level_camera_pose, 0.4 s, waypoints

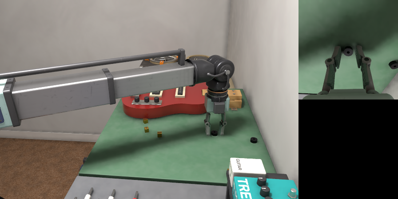R 202 509 778, 0 100 0, 100 0 -2, 33. Base. Camera 526, -2 44 90, 100 5 0
R550627444500600500600500498033 B500500500

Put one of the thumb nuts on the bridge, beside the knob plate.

R550627444500600500600500498000
